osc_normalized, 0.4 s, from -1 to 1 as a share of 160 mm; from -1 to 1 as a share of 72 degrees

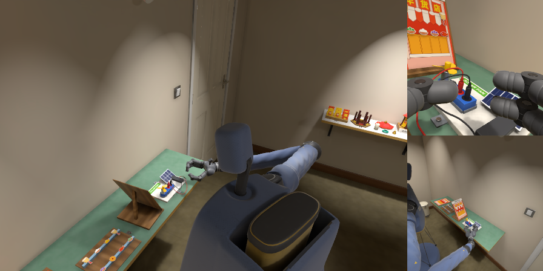R 670 -302 894, 39 92 -2, 91 -39 17, 34, tips 0 -29 158, 15 27 160, -15 28 160. Base. Camera -394 632 1950, 62 -61 -49, -67 -74 7

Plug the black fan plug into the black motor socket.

done
